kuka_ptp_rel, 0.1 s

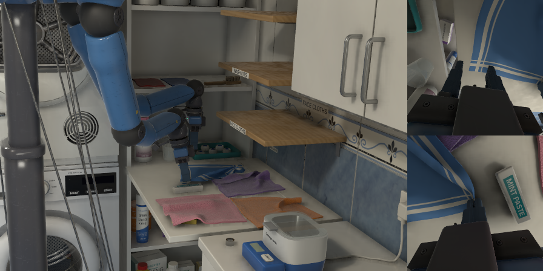R joints -47 17 75 -11 -87 65, 439 104 27, 20 -6 -98, -31 -95 -1, 2. L joints 12 18 85 0 -103 -23, 536 312 88, 0 -1 -100, -19 -98 1, 44. Torso joints 804. Base. Camera -193 -1688 677, 35 90 -25, 94 -35 3

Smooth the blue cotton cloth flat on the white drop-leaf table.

R: GRIP(0.0)
L: PTP_REL {A1 0.22, A2 -1.17, A3 0.23, A4 0.01, A5 0.89, A6 0.67}
